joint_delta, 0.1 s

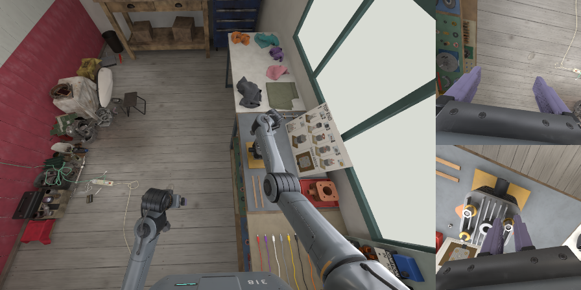R joints 40 -6 4 45 56 -81 2, 602 -272 225, 0 0 -100, 85 53 0, 22. L joints -29 7 -11 135 2 -105 12, 251 200 288, 0 0 -100, 0 100 0, 94. Torso joints 778. Base. Head -2 66. Camera 219 -2 1008, 40 -1 -92, -3 -100 0

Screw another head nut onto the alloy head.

R467522467549395456342500 B500500500
